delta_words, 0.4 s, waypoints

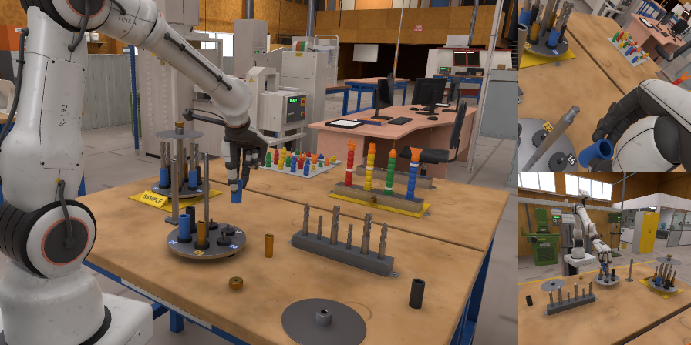R -51 350 1097, 0 100 2, 24 -2 97, 21, tips 21 42 176, 33 84 178, 9 85 178, -14 61 79, -31 59 72. Base. Camera 539, 1 28 96, 100 -3 0

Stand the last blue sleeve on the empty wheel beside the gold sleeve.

R left 27 down 62 near 52 ccw 5 close 15t502519495i498491497m500490496r499500500l501499500 B500500500
